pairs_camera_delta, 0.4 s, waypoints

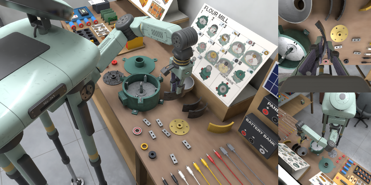R 162 -16 965, 2 70 72, 47 63 -62, 10. Base. Camera 1651, 0 -70 -71

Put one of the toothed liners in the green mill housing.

position x=-111 y=-29 z=+28 rotation rx=+0.0 ry=+0.0 rz=+0.7 grip=-9
